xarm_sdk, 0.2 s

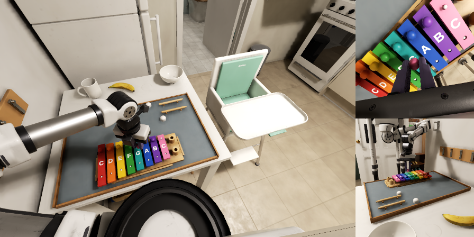R 551 101 111, -1 1 -100, -35 -94 0, 16. Base. Camera 245 -11 646, 61 -9 -79, -14 -99 0
arm.set_servo_cartesian([551.0, 101.1, 110.6, -179.8, 0.5, -20.7])
arm.set_gripper_position(126)
base.move(0.0, 0.0, 0.0)

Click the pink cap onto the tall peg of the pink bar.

arm.set_servo_cartesian([579.4, 43.5, 112.0, -179.7, 0.0, -20.2])
arm.set_gripper_position(0)
base.move(-0.1, 0.0, 0.0)
